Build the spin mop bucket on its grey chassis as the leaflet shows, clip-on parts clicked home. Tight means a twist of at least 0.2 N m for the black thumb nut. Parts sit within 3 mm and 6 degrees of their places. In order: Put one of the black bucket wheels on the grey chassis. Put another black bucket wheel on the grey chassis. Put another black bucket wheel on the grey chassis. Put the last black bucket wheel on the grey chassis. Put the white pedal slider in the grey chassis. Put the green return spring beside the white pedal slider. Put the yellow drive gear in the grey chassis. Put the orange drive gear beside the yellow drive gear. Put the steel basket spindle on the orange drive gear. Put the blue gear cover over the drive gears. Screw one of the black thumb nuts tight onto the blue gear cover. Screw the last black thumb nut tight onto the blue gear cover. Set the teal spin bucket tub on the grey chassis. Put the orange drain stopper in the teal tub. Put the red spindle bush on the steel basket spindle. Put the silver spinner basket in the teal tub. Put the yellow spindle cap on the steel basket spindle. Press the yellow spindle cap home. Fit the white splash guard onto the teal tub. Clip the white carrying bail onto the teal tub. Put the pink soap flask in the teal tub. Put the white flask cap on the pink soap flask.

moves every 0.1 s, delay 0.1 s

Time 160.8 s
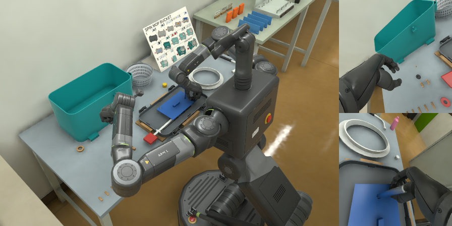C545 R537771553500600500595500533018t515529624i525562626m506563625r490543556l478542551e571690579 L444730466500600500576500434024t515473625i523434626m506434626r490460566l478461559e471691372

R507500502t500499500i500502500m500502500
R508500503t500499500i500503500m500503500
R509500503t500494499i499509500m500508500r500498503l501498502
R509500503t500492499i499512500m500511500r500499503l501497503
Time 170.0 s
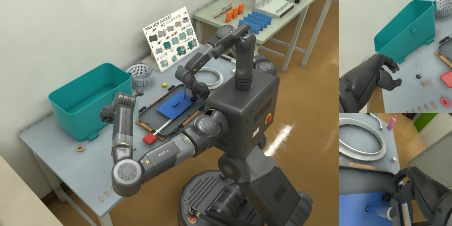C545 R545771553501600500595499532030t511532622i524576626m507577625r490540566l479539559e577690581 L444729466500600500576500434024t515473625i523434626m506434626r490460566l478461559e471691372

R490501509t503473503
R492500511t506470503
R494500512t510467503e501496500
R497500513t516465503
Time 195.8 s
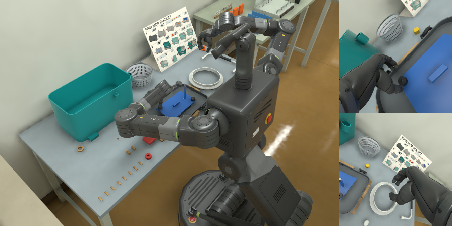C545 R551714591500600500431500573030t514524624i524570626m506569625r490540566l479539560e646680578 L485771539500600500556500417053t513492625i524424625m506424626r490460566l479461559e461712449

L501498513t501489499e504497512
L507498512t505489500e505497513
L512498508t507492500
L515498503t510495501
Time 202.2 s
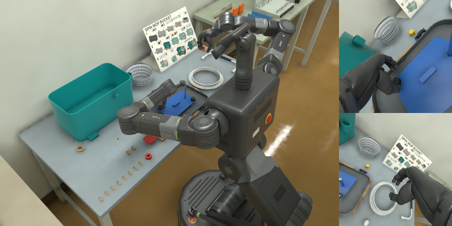C545 R551714591500600500431500573030t514524624i524570626m506569625r490540566l479539560e646680578 L491771540500600499556499417046t506485623i524424625m506424626r490460566l479461559e463713453

L495498486500482500500t508477494e501502500
L495497493500461500500t503484495e513507523
L497497499500448501500t500491497e523513538
L498497501500445501500t499494498
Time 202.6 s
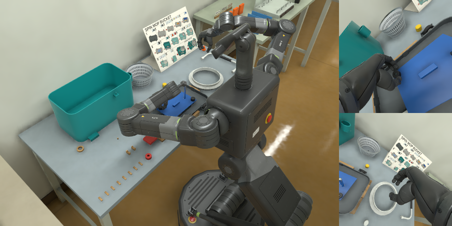C545 R552714591500600500431500573030t514524624i524570626m506569625r490540566l479539560e646680578 L492772535501600500574499433028t519467622i524424625m506424626r490460566l479461559e463714454

L498496501500460501500t499496499
L498497500500482501500t500499500
Lt501501500
Lt501502500
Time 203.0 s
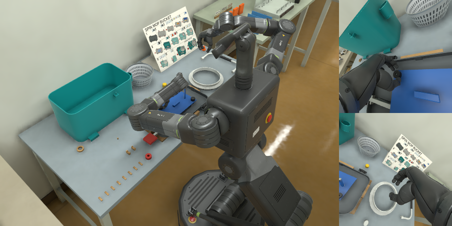C545 R551714592500600499431500573030t514524624i524570626m506569625r490540566l479539560e646680578 L491771536500600500598500480031t515470623i524424625m506424626r490460566l479461559e471720465

Lt501504500
Lt501505501
Lt500506501
Lt499507501
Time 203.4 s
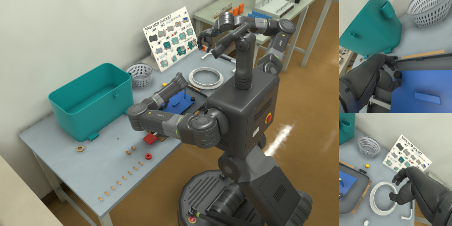C545 R551714591500600500431500573030t514524624i524570626m506569625r490540566l479539560e646680578 L491771536500600500598500480036t516474623i524424625m506424626r490460566l479461559e471720465

Lt499506501
hold
hold
hold
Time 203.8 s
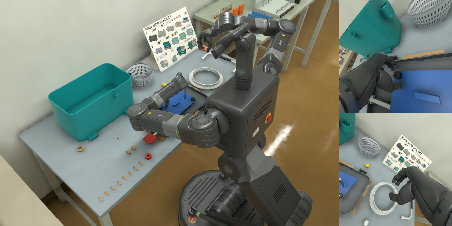C545 R551714591500600499431500573030t514524624i524570626m506569625r490540566l479539560e646680577 L491771536500600500598500480043t515482624i524424625m506424626r490460566l479461559e471720465

hold
Lt500495500i500504500m500505500
L499499499500499500500t500494500i500505500
Li500505500m500506500
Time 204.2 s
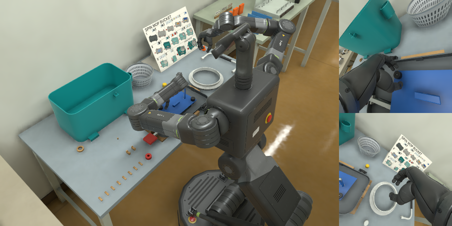C545 R551714591500600499431500573030t514524624i524570626m506569625r490540566l479539560e646680578 L491771536500600500598500480042t515481625i524424625m506425626r490460566l479461559e471720465

Lt500495500i500505500m500506500
Lt500496500i500505500m500506500
Lt500496500i500505500m500506500
Lt500496500i500505500m500506500
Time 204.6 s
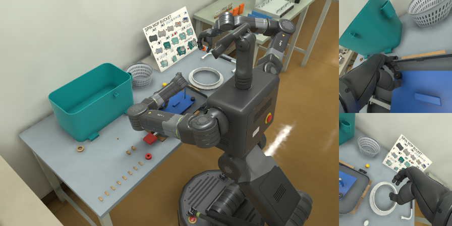C545 R551714591500600499431500573030t514524624i524570626m506569625r490540566l479539560e646680578 L491771536500600500598500481027t515475625i524431625m506433626r490460566l479461559e471720465

Lt500495500i500505500m500506500
Lt499500500i500505500m500506500
Lt500498499i500501500m500502499
Lt501485496i499506498m500507496r500500499l500499499
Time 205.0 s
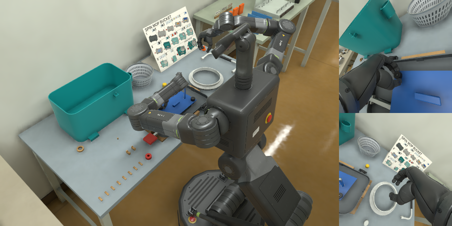C545 R551714591500600499431500573030t514524624i524570626m506569625r490540566l479539560e646680578 L491771536500600500598500481021t515473625i524436626m506438626r490460566l479461559e471720465

L501499499500504500500t503471490i498511496m500512494r500500497l500500498
L501499499501523500500t504463485i497516494m499517492l501500497e487490486
L500499500501543500500t504465485r500500497l501500497
L499499499500554500500i498517494m499518491r500500497
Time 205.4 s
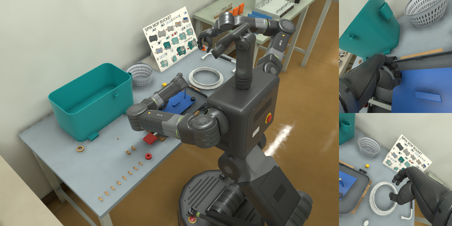C545 R551714592500600499431500573030t514524624i524570626m506569625r490540566l479539560e646680577 L491771536500600500595500470017t515470624i523438625m506439625r490460564l479461557e470718463

L499498499500553500500l500500498e477483462
L500498499501535500500t501466485m501516492r500500497l500500498
L500498500501514499500
Lt499469487i497516494m500514493r499500497l500499498
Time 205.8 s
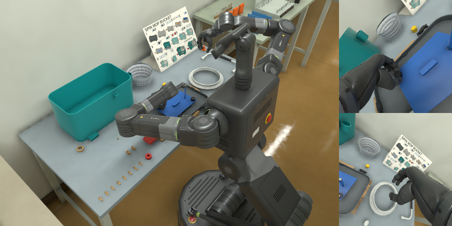C545 R551714591500600500431500573030t514524624i524570626m506569625r490540566l479539560e646680578 L491771535499600500557500418016t519470624i525437625m505441625r491460560l479461554e461712449

Lt499467486l500499498
Lt499466485i496517494m499516492r500499498
Lt499471488i497514495m500513494r500499499
Lt500487496i499506498m501506497
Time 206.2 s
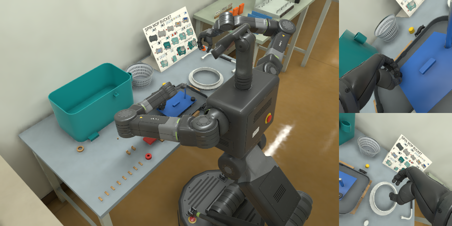C545 R551714591500600499431500573030t514524624i524570626m506569625r490540566l479539560e646680577 L491771536500600500555500416016t517470624i524438625m504440625r490459558l479460552e460712449

L500499499500499500500t501500500i501500500m501500500r500501501l500500501
L500499499500482500500t501501500i501499500m500499500
L501499499500461500500t500501500i500498500m500498500e516511530
L501499500500447500500t500501500i500498500m500498500
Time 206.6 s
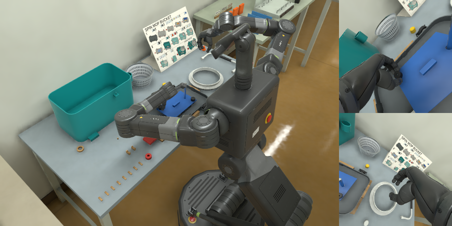C545 R551714591500600500431500573030t514524624i524570626m506569625r490540566l479539560e646680577 L491771536500600500562500421020t518473625i525436626m505439626r490460558l478460552e461713450

L500499500500444501500t500503500i500496500m500496500
L500499498500460501500t499504500i500496500m500494500r500500502l500501503
L500499497499481501500t498503500i499497500m501495500r500499505l500501504
Lt498500500l500500503e503498505
